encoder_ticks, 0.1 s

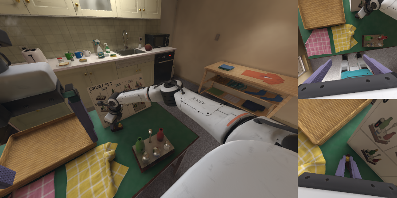R joints 81 17 -106 55 93 -52 1, 636 -100 41, 23 18 -96, 62 -78 0, 15. L joints 117 22 -79 107 121 -102 90, 325 48 397, 0 0 -100, 0 -100 0, 128. Torso joints 382. Base. Head -35 37. Camera 141 -50 605, 65 -46 -60, -58 -81 0
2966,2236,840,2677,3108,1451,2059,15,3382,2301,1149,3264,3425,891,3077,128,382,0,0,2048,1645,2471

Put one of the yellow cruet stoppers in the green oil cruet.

2991,2259,845,2723,3104,1434,2074,9,3382,2300,1149,3264,3425,892,3077,128,382,0,0,2048,1645,2471
